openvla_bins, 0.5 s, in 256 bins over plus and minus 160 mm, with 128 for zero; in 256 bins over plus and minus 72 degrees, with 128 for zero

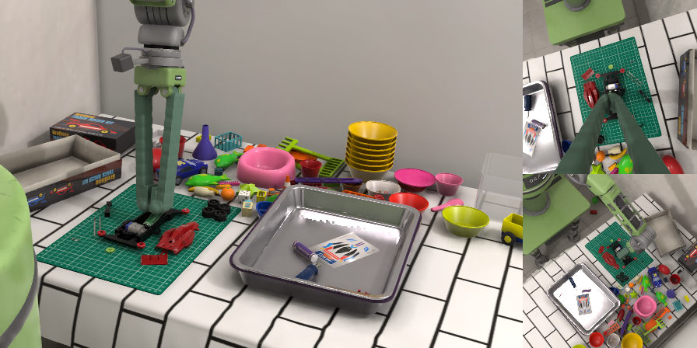R -175 43 1213, -6 99 15, -89 -13 45, 0. Camera 602, 5 -91 -42

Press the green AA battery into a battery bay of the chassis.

127 129 127 128 128 128 0
